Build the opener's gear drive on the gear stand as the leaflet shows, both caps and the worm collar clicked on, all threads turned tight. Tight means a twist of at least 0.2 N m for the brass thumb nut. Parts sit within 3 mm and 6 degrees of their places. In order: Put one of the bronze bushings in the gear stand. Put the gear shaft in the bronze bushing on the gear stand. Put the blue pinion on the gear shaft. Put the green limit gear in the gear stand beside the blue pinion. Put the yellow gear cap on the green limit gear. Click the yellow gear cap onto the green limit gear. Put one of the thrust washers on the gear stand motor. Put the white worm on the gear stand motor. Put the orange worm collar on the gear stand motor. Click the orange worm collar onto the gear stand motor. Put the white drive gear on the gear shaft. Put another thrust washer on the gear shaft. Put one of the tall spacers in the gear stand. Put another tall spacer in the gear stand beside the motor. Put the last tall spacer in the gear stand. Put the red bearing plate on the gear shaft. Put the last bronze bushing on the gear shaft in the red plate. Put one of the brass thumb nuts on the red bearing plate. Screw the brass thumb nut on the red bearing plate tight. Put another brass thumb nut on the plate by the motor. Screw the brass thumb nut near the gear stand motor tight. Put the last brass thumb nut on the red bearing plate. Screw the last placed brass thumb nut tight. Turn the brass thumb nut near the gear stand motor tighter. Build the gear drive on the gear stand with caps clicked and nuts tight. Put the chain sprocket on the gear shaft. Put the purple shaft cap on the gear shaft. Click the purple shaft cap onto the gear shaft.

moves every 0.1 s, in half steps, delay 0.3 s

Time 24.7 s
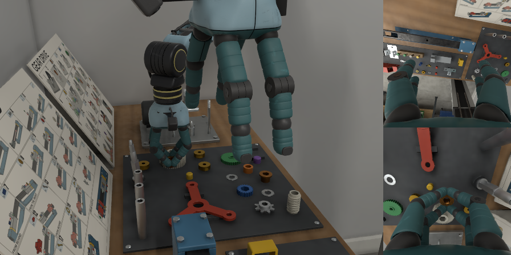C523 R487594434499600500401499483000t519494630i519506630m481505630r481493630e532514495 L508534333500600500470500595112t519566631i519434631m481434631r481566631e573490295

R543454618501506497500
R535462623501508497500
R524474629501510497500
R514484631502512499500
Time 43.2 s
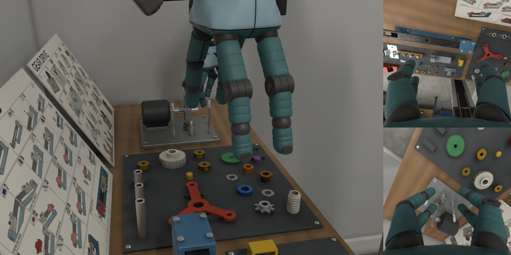C523 R508575466498600503429501430042t519471631i519529631m481529631r481471631e547486522 L508534334500600500470500595112t519566631i519434631m481434631r481566631e573490295

R544540369496542501500
R545546370496540501500
R545550373497536499500
R544552376497526499500
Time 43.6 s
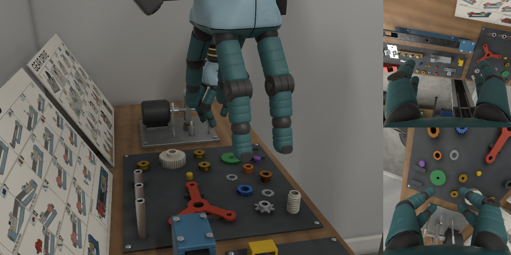C523 R515581444499600502413500451042t519471631i519529631m481529631r481471631e539501512 L508534334500600500470500595112t519566631i519434631m481434631r481566631e573490295

R545552380
R542550394
R536546410
R528540438e498534441
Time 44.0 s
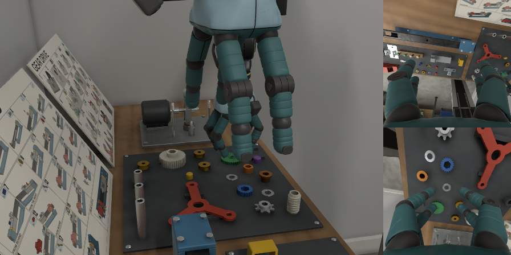C523 R522590423500600501406500466042t519471631i519529631m481529631r481471631e535517496 L508534333500600500470500595112t519566631i519434631m481434631r481566631e573490295

R517532462
R509520482
R504510495
hold
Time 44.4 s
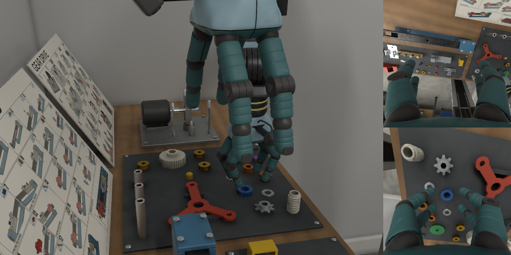C523 R526597410500600501406500466042t519471631i519529631m481529631r481471631e535524484 L508534333500600500470500595112t519566631i519434631m481434631r481566631e573490295

hold
hold
hold
hold
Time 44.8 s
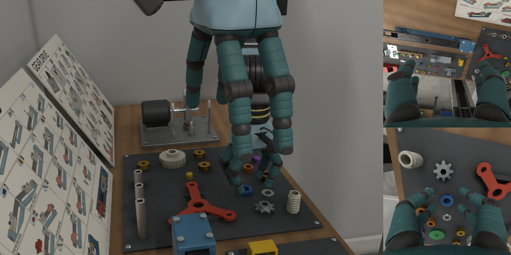C523 R527599410500600500406500466042t519471631i519529631m481529631r481471631e535525483 L508534333500600500470500595112t519566631i519434631m481434631r481566631e573490295

hold
R501500502
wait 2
R501496502500506500500
R498492501500514500500
R498490501500524500500
R497492499500532500500
R494492499498540501500
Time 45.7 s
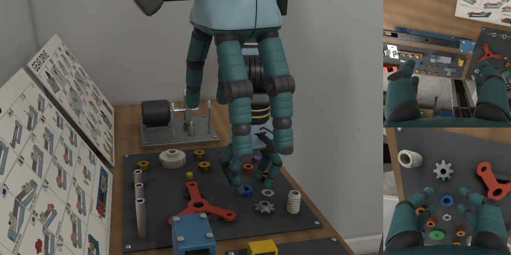C523 R526599410500600500405500468042t519471631i519529631m481529631r481471631e535525484 L508534333500600500470500595112t519566631i519434631m481434631r481566631e573490295

R494494499500544500500
R496494501500546500500
R494494502500546500500
R494494502501546502500
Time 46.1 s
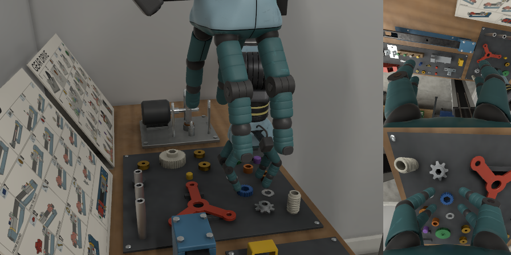C523 R526597410500600500401500486042t519471631i519529631m481529631r481471631e537526484 L508534333500600500470500595112t519566631i519434631m481434631r481566631e573490295

R494494502501546502500
R495496503500548500500
R495498503498548501500
R494500506498548501500e508504502
